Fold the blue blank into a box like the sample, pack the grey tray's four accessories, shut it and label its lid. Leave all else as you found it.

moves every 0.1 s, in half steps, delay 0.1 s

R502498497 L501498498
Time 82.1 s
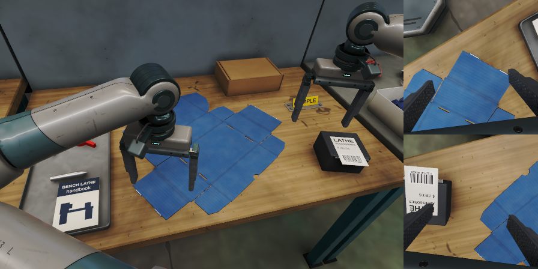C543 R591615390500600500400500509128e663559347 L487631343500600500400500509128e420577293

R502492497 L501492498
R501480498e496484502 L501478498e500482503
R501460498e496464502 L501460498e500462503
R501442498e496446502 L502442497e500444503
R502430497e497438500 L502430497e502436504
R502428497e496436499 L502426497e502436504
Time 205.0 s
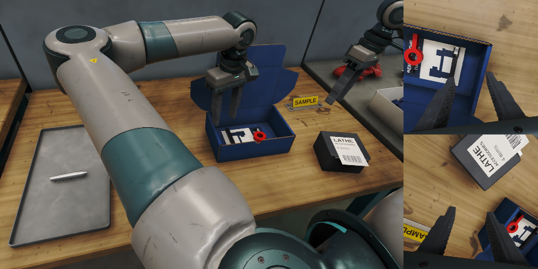C543 R612616418480598495424482438052e695579383 L519626397500600501423501436053e451557345

L317498435499442502500e383504372
L317498435499442502500e394502367
L318500433499442502500
L319500432499442502500
L321500430499442502500
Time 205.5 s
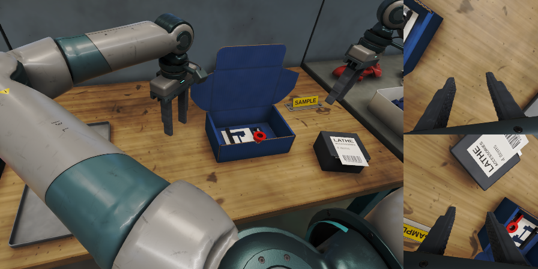C543 R612616418480598495424482438052e695578383 L483626386500600501453501412053e429558319

L321500430499442502500
L322500431500442500500e447508366
L322500431500442500500
L323498430499442502500
L323500430499444502500
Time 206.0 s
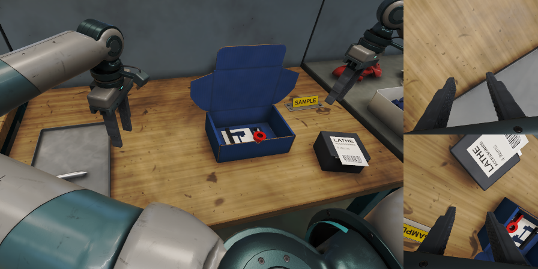C543 R612615418481598495424482438052e695578383 L445626372500600500494500400053e418560293

L328508430499444502500
L337520435499448502500
L368544447500458503500
L406564463500470503500
Re496504502 L447572478500482503500e497514483
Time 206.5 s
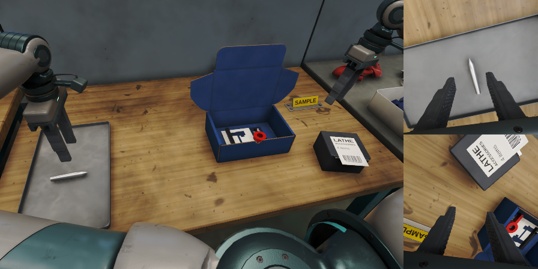C543 R611615418481598496424482438052e695578383 L420631362500600500522500402053e415564277

L474566488
L492546494
hold
hold
hold
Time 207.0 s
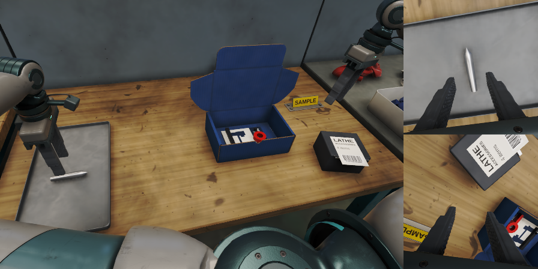C543 R611616418481598495424482438052e695578383 L416641361500600500526500403053e415565276

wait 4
L504496501
hold
hold
hold
L504498498
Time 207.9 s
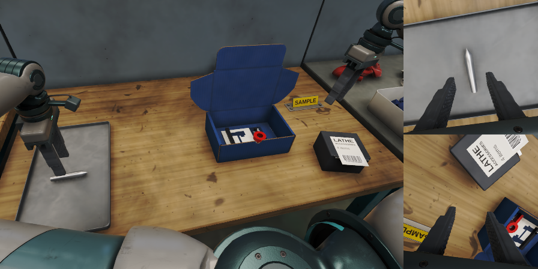C543 R612616418481598495424482438052e695578383 L417641361499600500526500403053e415565276

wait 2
L504518501500494500489
L505540504501490498500
L505560504501488498500
L503564502
L502558501
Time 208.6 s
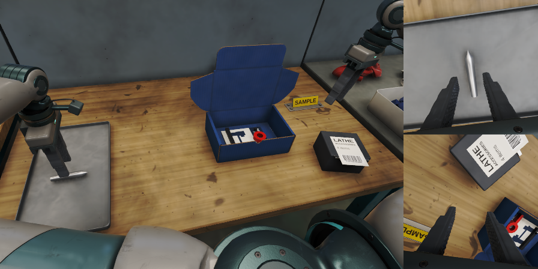C543 R612616418481598495424482438052e695578383 L417648362500600500531500405042e415567277

L502544501500498500500
L501526498
hold
hold
hold
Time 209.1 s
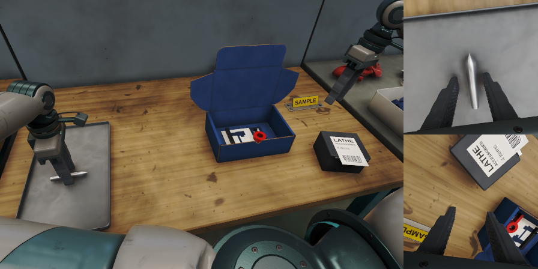C543 R612616418481598495424482438052e695578383 L417654362500600500531500405042e415569278

hold
L503498500500500500466
hold
hold
hold
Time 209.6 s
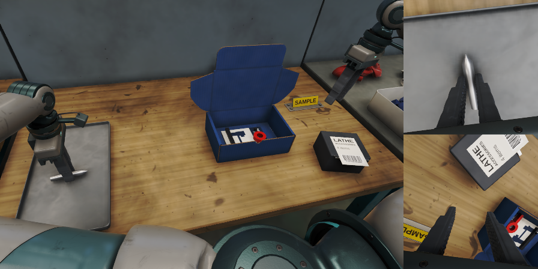C543 R612616418481598495424482438052e695578383 L417654362500600500531500405016e415569278

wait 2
L501482498
L501456498
L503414500
Re496502502 L507376500500502500500e500466497
L531356508500510500500e501460508
L566362521500524500500
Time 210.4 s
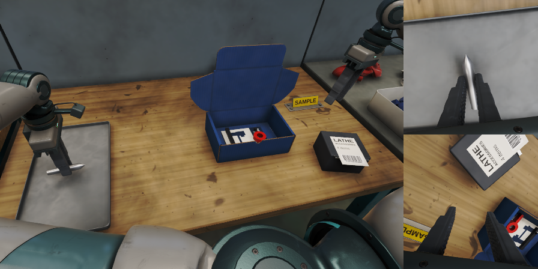C543 R611615418481598495424482438052e695579383 L418639362500600500530500405016e415565277

L607392537500538500500
L638432549499550502500
L657466556499556502500
L668486559500560500500e523488607
L672494560500562500500e530484614
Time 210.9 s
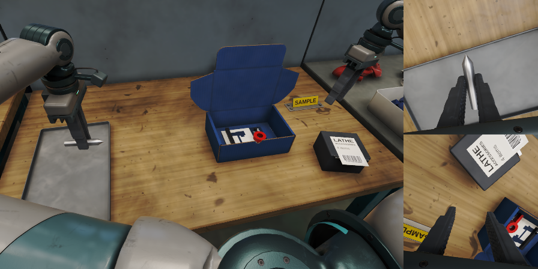C543 R612616419481598495424482438052e694579383 L442626371499600500500500400016e417561290

L672496560501562498500
L672498560501562498500
L672496560501562498500
L674498561498564499500e564494636
L674498561500564500500e576494640
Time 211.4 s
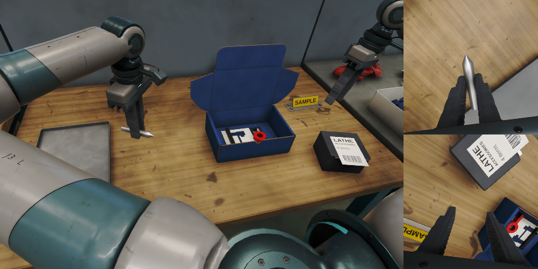C543 R612616418481598495424482438052e694579383 L472625382500600500463500407016e426559313

L673498558500562500500e584490636
L673498558501562498500e593496633
L673498555501562498500e604498631
L673498555501562498500e610496623
L673500555501562498500
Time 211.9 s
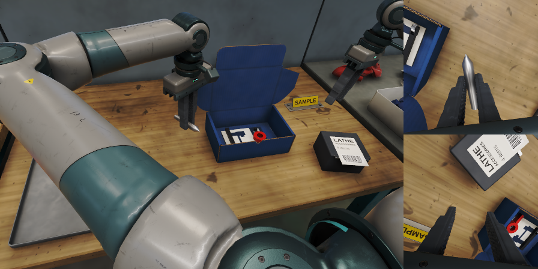C543 R612616419481598495424482438052e695578383 L505626393500600500428500430016e444557339

L673500555501562498500
L669510554500562500500
L662528552500560500500
L636558545501550498500
L591592535503534500500e582556550
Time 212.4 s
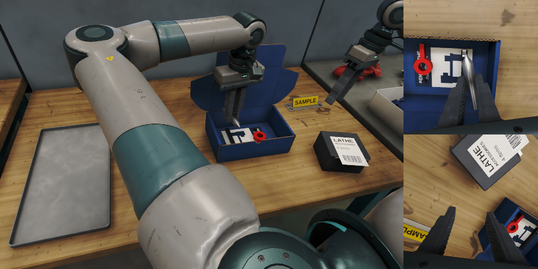C543 R612616419481598495424482438052e695579383 L540629405500600499405499468016e469560359

L547610520e545562526
Re500498500 L517610510
L502594504501502498500
L497568500
L497546498
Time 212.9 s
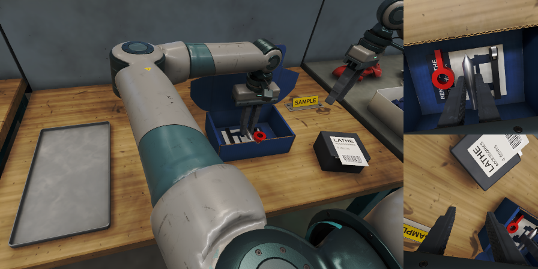C543 R612615419480598496424482438052e695578383 L546647408500600500403500475016e476570362

hold
hold
hold
hold
hold
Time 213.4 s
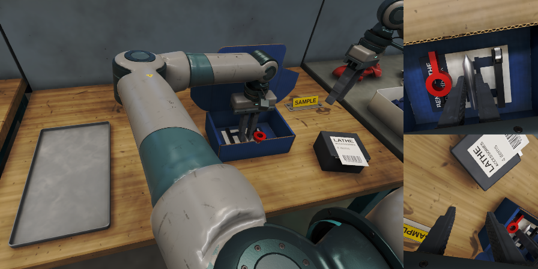C543 R612616419480598495424482438052e695578383 L546652408500600500403500475016e476572362

hold
hold
L495498496
hold
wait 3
R485474507501482508493 L500498497500500500513
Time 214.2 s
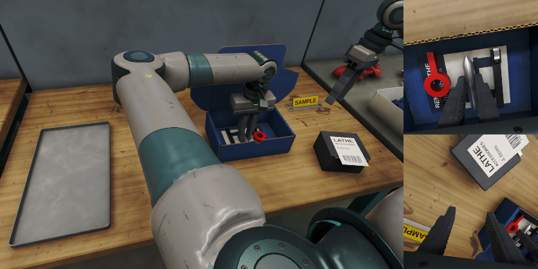C543 R612616419480598495424482438052e695578383 L546652408500600500403500475016e475572362

R470448517505462516500 L498494499
R448410534510436530500 L498470499
R430386545516418539500 L498438499
R410382555523404549500 L498394499
R395398559530400554500 L495360496
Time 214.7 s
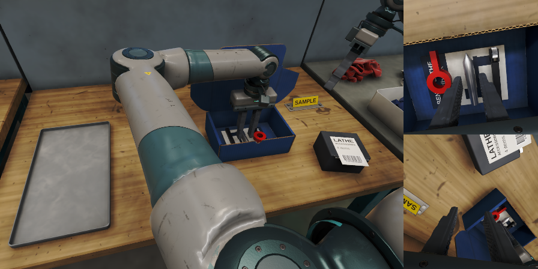C543 R603601425465593491458476412045e688575387 L546645408500600500403500475029e475568362

R375442562537400557500 L478342493
R360488559541408555500 L454336491
R359540543536428546500e409554525 L422346488e448414462
R367574522528450533500e421564516 L393360486500500500500
R389590503517472520500 L377370484
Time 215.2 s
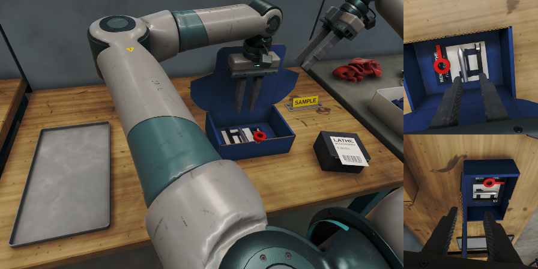C543 R578598436443581483519493402045e671581393 L536616407500600500403500475029e467552357

R411590489 L369374483
R435576484 L367376484
R453558486 L369380496
R471536489 L384394533
L403410578
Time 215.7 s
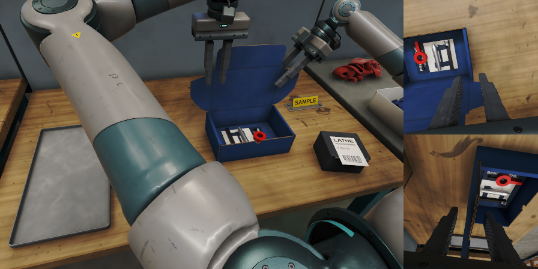C543 R565612434441579483525498403045e664590393 L511593407501600500403501475029e454541345

R495508496 L440432619e570468544
L480452639e608472569
L540470624
L591484592
L621494559
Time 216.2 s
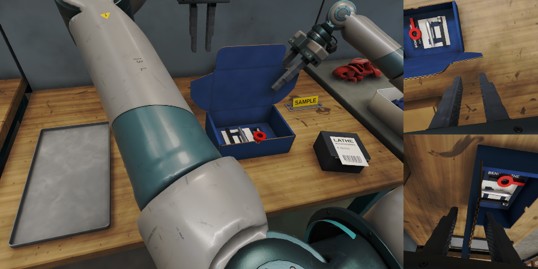C543 R564614434441579483524498403045e664591393 L509583429501600499403501475029e471536355

L624500537
L605502523
L582502513
L552500506
hold
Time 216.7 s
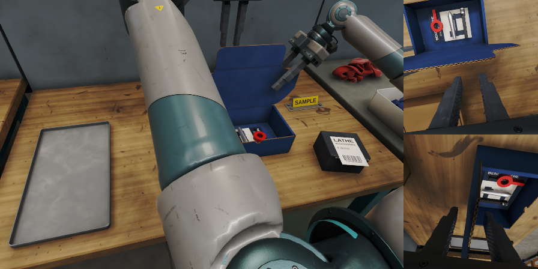C543 R564614434440579483524498403045e664591393 L528583434500600500403500475029e487536363

hold
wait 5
R498498496
hold
hold
R497498498501500498460 L500498490500500500535e500496497
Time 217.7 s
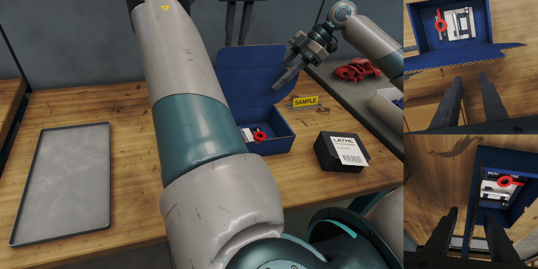C543 R564614434440579483524498403045e664591393 L530583435500600500403500475029e488536363

R498498499501500498460 L503498482
R500496497500500500460 L503498475
R500496497 L507498470
L508498466503500500500
R500498497500500500472 L508498462504500501500
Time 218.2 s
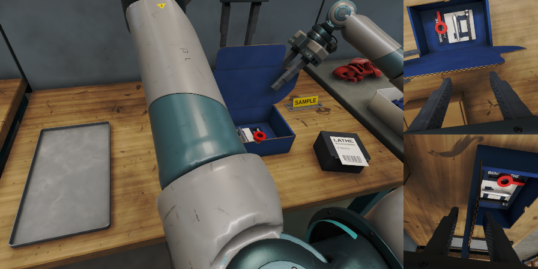C543 R564613434441579483524498403003e664591393 L531583431500600500403500475064e484535361

L510502456506500502500
L511508448507500500500
L513518445509500502500
L513530442510500503500
L513542445516500505500
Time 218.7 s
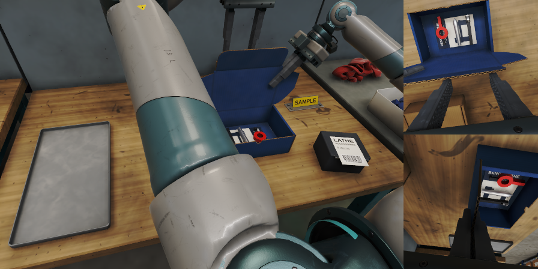C543 R564613433440579484525500403002e665591393 L532585423499600506403500475064e476536358

L511552451525502506500
L510558463536502509500e451516476
L507562473543502512500
L503562485547502514500
L502556494543502512500
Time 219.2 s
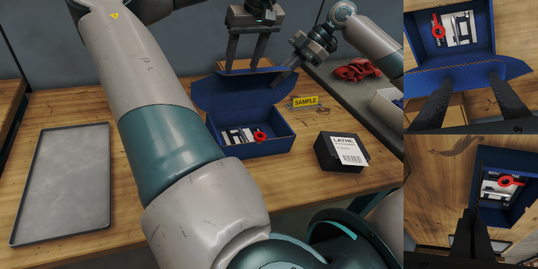C543 R564613434440579484525500403002e664591393 L534595416492595530403500475064e466538353

L500548500537502510500
L499538504530502507500
L499526504520500503500
L499512502509500502500
L499492494491500496500
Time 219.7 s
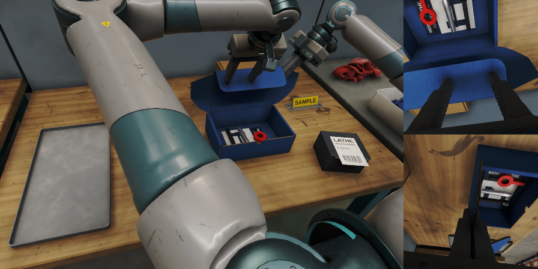C543 R564613434440579483525499403002e664591393 L534601417488587548403500476064e464541352

L501470488472500491500
L499444494455498487500
L498424503442498485500
L496416522442500485500
L494422532449502485500
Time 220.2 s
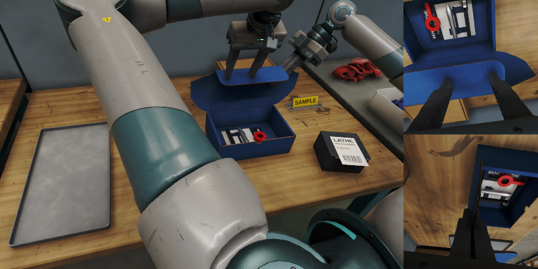C543 R564613434441579483525498403002e664591393 L534594417492596527403499475064e468537354

L494442528466502490500
hold
L499484504492500497500
hold
hold
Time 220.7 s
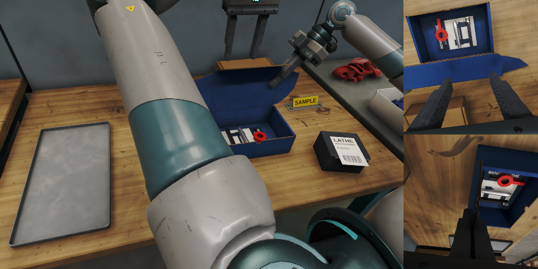C543 R564613434441579483525498403002e664591393 L533585421498600507403500476064e475535357

hold
R500498497500500500540 L480494490500502500500e486498492
R501494498500500500540 L457490481501504498500e462494477
R516476502500500500540 L425484467501508496500e434500461
R534452508501502498526 L398482457499510494500e414510449
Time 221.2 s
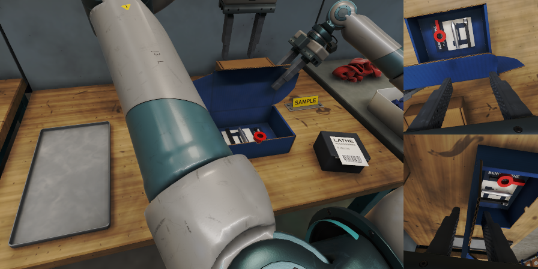C543 R564613434441579483525498403048e664591393 L528584419499600508403501477064e470534354

R561420515500504497500 L375490458498514493500e404522442
R586400521495512494500 L364504462498516493500e403532439
R615402525483532480500 L359524473499516492500e406538436
R636420528470558463500 L358540480499516492500
R643450528462582450500 L361552487499516492500
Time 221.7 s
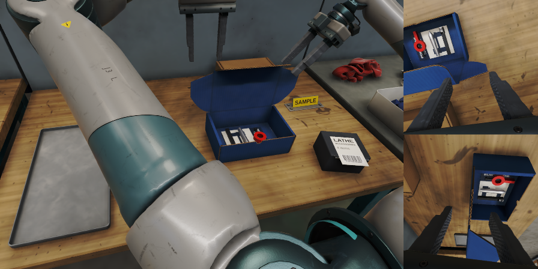C543 R584596439447584486505487401064e672579393 L500587413506600506401507488064e451539342

R636480528461598442500 L370564491499516492500
R607518527464608441500e518436499 L396580500499516492500
R574548525470608443500e503444502 L427592508498514493500
R538572523478602449500e484464505 L462596514499512494500
R511580518485590457500 L487590518501510496500
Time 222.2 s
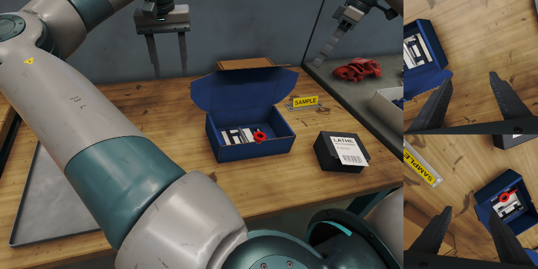C543 R600600443471596493441477422064e676567393 L484601414512599504401512497064e441551335

R498574513490574466500 L498574516501508496500
R493562510496558475500 L503558512
R494540505499536484500 L502536507501504498500
L503518502
hold
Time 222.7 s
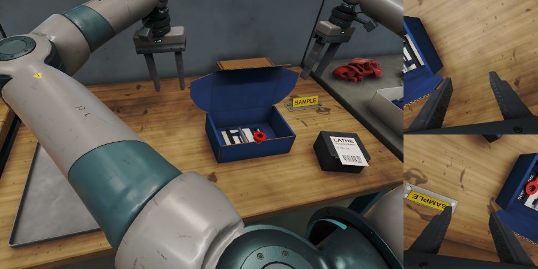C543 R600612446486599496414486450064e671568394 L484612417514599504401514501064e441557336

hold
hold
R500498497500500500500
hold
hold
R501498498
L503496500
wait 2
L502498497
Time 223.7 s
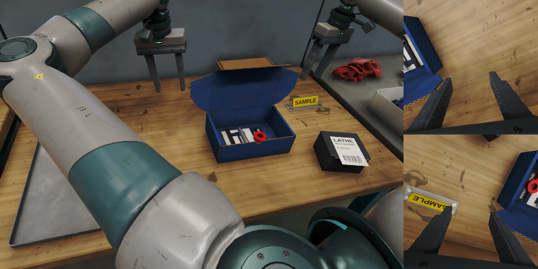C543 R600612446487599497414487451064e671568394 L484612417514599504401514501064e441557336

hold
hold
hold
R491500496 L511498498
R484500495 L523498499
R475500494 L530496503498500499500
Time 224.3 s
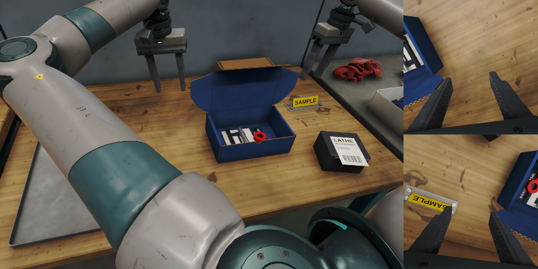C543 R599612446486599497414487451064e670568395 L485612417514599504401514501064e442557336

R476498492 L529498501
R483498485 L525498493
R495498476500498500500 L519498481
R497498463502492501500 L521498468502504501500
R496498452502486501500 L528498461502512501500e491498488
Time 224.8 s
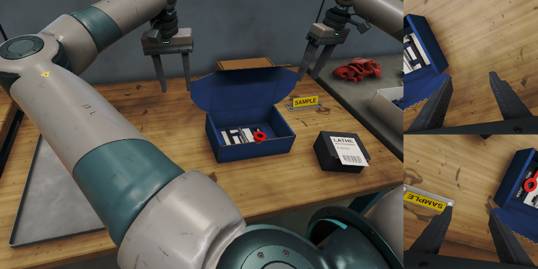C543 R596612444487599497414487451064e670568395 L489612416514599503401514501063e442557337

R486500445503470502500 L540500460504530501500e495498494
R475502442505454504500 L552502464507548500500
R462504447508432503500 L562504473509568502500
R452508454511414505500e481504506 L565508486512586501500
R444510464512400504500 L567510500513600502500
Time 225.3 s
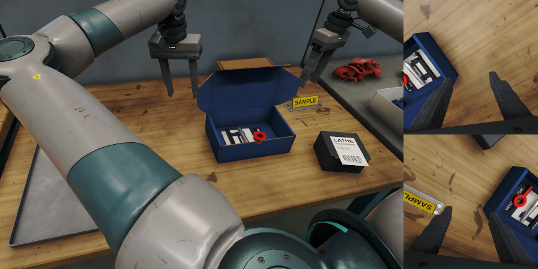C543 R593612435487599497430489430064e671570394 L497612409513599504404511527064e442557337

R439508472514390505500 L568508508515610503500
R434504479516386505500 L569506514515614503500
R433504480516384505500 L569504518515616503500e544510545
R434502481516384505500 L567502517515616503500e544504542
R440500481516386505500 L562500513518616503500
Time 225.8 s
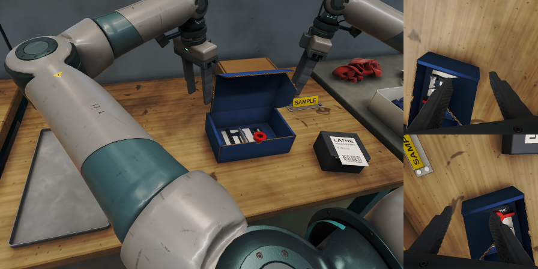C543 R581614430487599496495496400064e662570397 L509614411513599503447505585064e449559344

R449498478515392506500 L554498507518608503500
R459498478514404505500 L546498502515596503500
R476498482509432504500 L531498498510568503500
hold
hold
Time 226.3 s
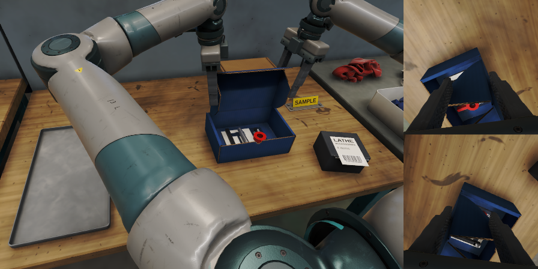C543 R573614427487599497556505417065e657571398 L518614413513599503508496600064e453560348

hold
R498498496500498500500
hold
hold
hold
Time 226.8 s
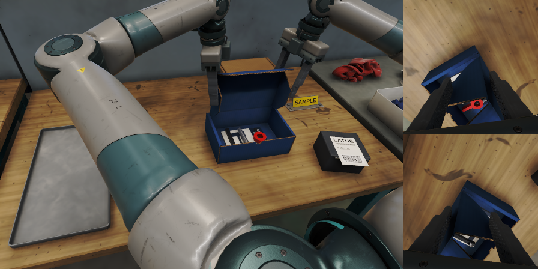C543 R572614427487599497560505420065e657571398 L518614413513599503512495599064e453560348

R499498494 L501498496
R498500489499502502500 L500498490
R501508471499502504500 L505508474501500496500
R508518456497502508500 L511518458503500492500
R512526449e536524492 L514524451
R513528452 L514526453
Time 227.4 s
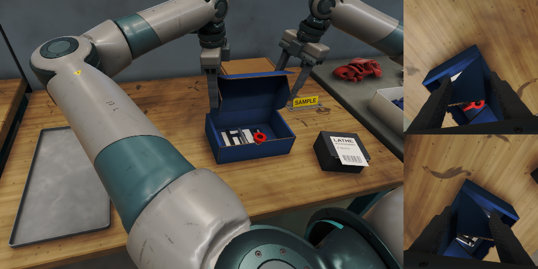C543 R572616423485599497559506420065e660573397 L519616409515599504512494599064e450562345

R511526458 L512524459500500497500
R511526461 L513526462
R509526464 L510526466
R509526467 L509526467e493510492
R508526469 L510526470
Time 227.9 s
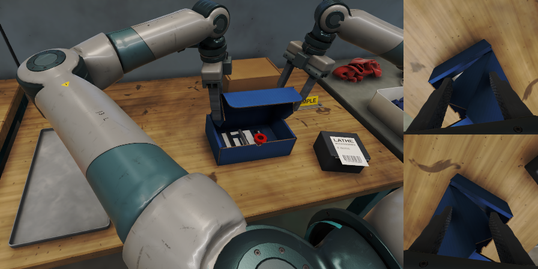C543 R574620416483598496559507420065e665576396 L521621402517598505512493599065e447565342

R507524473 L507524473
R505520479 L505520479
R503514485 L503514485
hold
R502504494 L502504494
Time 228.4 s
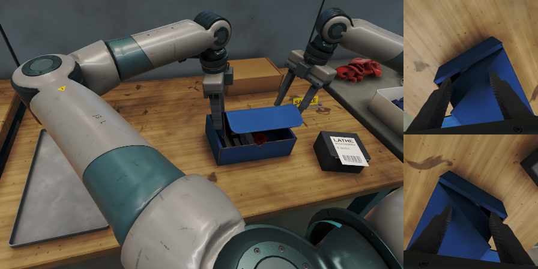C543 R575624412483598496559507420065e667579395 L522624398517598505512493599065e445566341

hold
hold
hold
R501504496 L495474496497500500521
R502508494 L490444493
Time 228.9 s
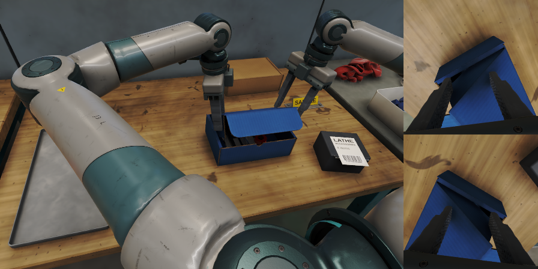C543 R575625411483598496559507420065e667579395 L522625398517598505512493599065e445566341

R500510493 L491400488502496501500
R500512493 L500376483506490505500
L543390472518476513500
L588424461527464520500e554420542
L623462454532454524500
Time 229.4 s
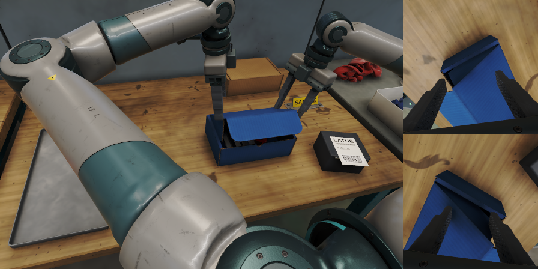C543 R575626411483598496559507420064e667580394 L524607395513599510506489599086e447555342

L633486454536452522500
R500504497 L623508464534456518500
L603524474531462513500
L569536491521474508500
L538540503
